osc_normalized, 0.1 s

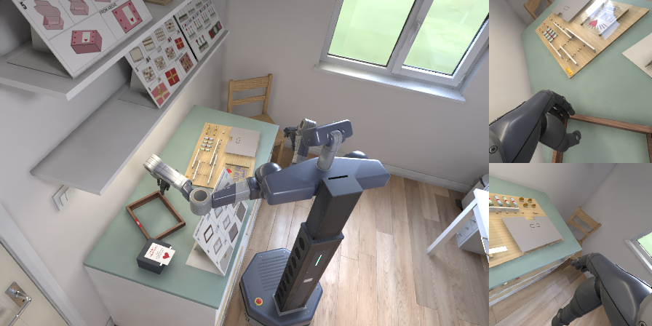R 487 -78 213, 0 0 -100, 100 0 0, 96, tips 15 -12 123, 21 106 124, 4 106 125, -13 107 122, -28 104 102. L 338 649 120, -28 13 -95, -85 44 31, 31, tips 15 -24 124, 21 -70 125, 4 -70 125, -12 -71 122, -28 -73 109. Base. Camera -768 655 1422, 66 -25 -70, -26 -96 9

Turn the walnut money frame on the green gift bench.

[0.000, 0.000, 0.000, 0.000, 0.000, 0.000, -1.00, 0.000, 0.000, 0.000, 0.000, 0.000, 0.000, 0.000, 0.000, 0.000, 0.000, 0.000, 0.000, 0.000, 0.000, 0.000, -0.021, -0.018, -0.001, -0.006, -0.010, -0.110, 0.35, 0.000, 0.000, 0.000, 0.000, 0.000, 0.000, 0.000, 0.000, 0.000, 0.000, 0.000, 0.000, 0.000, 0.000, 0.000, 0.000, 0.000, 0.000]
